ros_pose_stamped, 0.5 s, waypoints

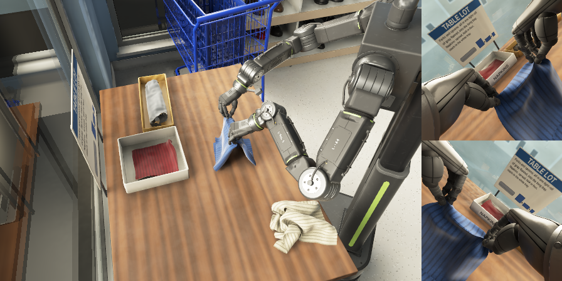R 530 146 950, 0 20 -98, 65 75 15, 0, tips 15 27 104, 18 37 104, 6 38 105, -10 38 102, -23 40 92. L 454 238 949, 19 -6 -98, -89 -43 -15, 0, tips 13 -30 105, 17 -42 105, 4 -40 105, -11 -38 102, -24 -62 92. Base. Camera 124 1065 1906, 31 -60 -74, -90 -43 -3
right_pose: {position: {x: 0.5300, y: 0.1457, z: 0.9500}, orientation: {x: -0.344, y: -0.933, z: -0.095, w: 0.035}}
right_gripper: {position: 0.0000}
right_thumb: {thumb_x: 0.0146, thumb_y: 0.0274, thumb_z: 0.1039}
right_index: {index_x: 0.0176, index_y: 0.0372, index_z: 0.1038}
right_middle: {middle_x: 0.0060, middle_y: 0.0377, middle_z: 0.1051}
right_ring: {ring_x: -0.0105, ring_y: 0.0377, ring_z: 0.1017}
right_little: {little_x: -0.0232, little_y: 0.0398, little_z: 0.0918}
left_pose: {position: {x: 0.4537, y: 0.2383, z: 0.9495}, orientation: {x: -0.840, y: 0.533, z: -0.097, w: 0.028}}
left_gripper: {position: 0.0000}
left_thumb: {thumb_x: 0.0126, thumb_y: -0.0298, thumb_z: 0.1051}
left_index: {index_x: 0.0173, index_y: -0.0416, index_z: 0.1053}
left_middle: {middle_x: 0.0038, middle_y: -0.0405, middle_z: 0.1054}
left_ring: {ring_x: -0.0106, ring_y: -0.0382, ring_z: 0.1022}
left_little: {little_x: -0.0235, little_y: -0.0621, little_z: 0.0918}
base: {forward: 0.0000, left: 0.0000, turn_left: 0.000}

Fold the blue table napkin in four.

right_pose: {position: {x: 0.5375, y: 0.1505, z: 1.0065}, orientation: {x: -0.337, y: -0.930, z: -0.143, w: 0.020}}
right_thumb: {thumb_x: 0.0153, thumb_y: 0.0461, thumb_z: 0.0968}
right_index: {index_x: 0.0158, index_y: 0.0271, index_z: 0.0987}
right_middle: {middle_x: 0.0046, middle_y: 0.0319, middle_z: 0.1016}
right_ring: {ring_x: -0.0105, ring_y: 0.0378, ring_z: 0.1017}
right_little: {little_x: -0.0231, little_y: 0.0405, little_z: 0.0918}
left_pose: {position: {x: 0.4609, y: 0.2436, z: 1.0075}, orientation: {x: -0.833, y: 0.534, z: -0.126, w: 0.070}}
left_thumb: {thumb_x: 0.0156, thumb_y: -0.0540, thumb_z: 0.0951}
left_index: {index_x: 0.0158, index_y: -0.0261, index_z: 0.0982}
left_middle: {middle_x: 0.0039, middle_y: -0.0338, middle_z: 0.1020}
left_ring: {ring_x: -0.0106, ring_y: -0.0384, ring_z: 0.1021}
left_little: {little_x: -0.0226, little_y: -0.0605, little_z: 0.0918}
base: {forward: -0.0001, left: -0.0001, turn_left: -0.001}
